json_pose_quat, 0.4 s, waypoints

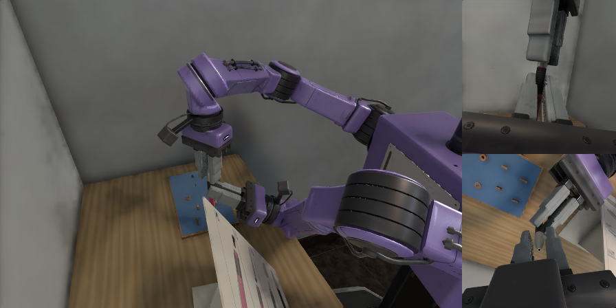R 534 -97 216, 0 0 -100, -76 66 0, 21. L 526 -95 172, 90 -14 42, -15 -99 0, 12. Base. Camera 536 384 585, -9 -83 -55, -99 11 -1
{"right": {"position": [0.534, -0.097, 0.216], "rotation": [0.001, 0.415, -0.910, 0.000], "gripper": 0.021}, "left": {"position": [0.526, -0.095, 0.172], "rotation": [0.064, 0.536, -0.043, 0.841], "gripper": 0.012}, "base": [0.000, 0.000, 0.000]}

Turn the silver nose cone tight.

{"right": {"position": [0.534, -0.096, 0.215], "rotation": [0.001, 0.443, -0.897, 0.000], "gripper": 0.000}, "left": {"position": [0.526, -0.095, 0.171], "rotation": [0.064, 0.537, -0.042, 0.840], "gripper": 0.000}, "base": [0.001, 0.000, 0.000]}
